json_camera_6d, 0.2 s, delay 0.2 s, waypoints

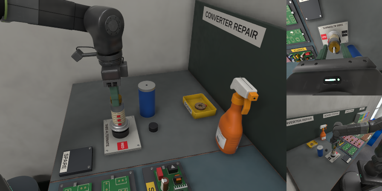R -86 6 596, 4 82 56, -11 -56 82, 45. Base. Camera 1434, -4 -83 -56
{"arm": {"position": [-0.086, 0.006, 0.596], "rotation": [-0.993, 0.094, -0.071, -0.112, -0.558, 0.822], "gripper": 0.045}, "base": [0.000, 0.000, 0.000]}

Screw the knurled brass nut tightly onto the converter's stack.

{"arm": {"position": [-0.086, 0.006, 0.596], "rotation": [-0.844, 0.327, -0.426, -0.536, -0.462, 0.707], "gripper": 0.045}, "base": [-0.001, 0.000, 0.000]}
